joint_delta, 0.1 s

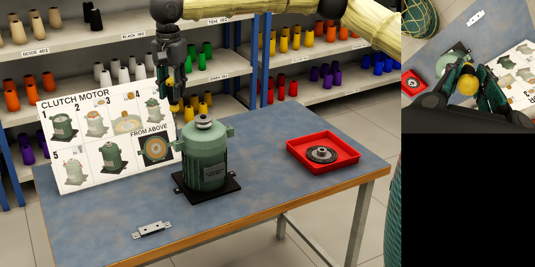R joints 107 17 85 81 106 93 -42, 798 75 350, 0 0 -100, 96 27 0, 31. Torso joints 621. Base. Camera -16 837 882, 59 -63 -52, -74 -67 -3

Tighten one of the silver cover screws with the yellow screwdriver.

R509498480496512485763471 B500500500
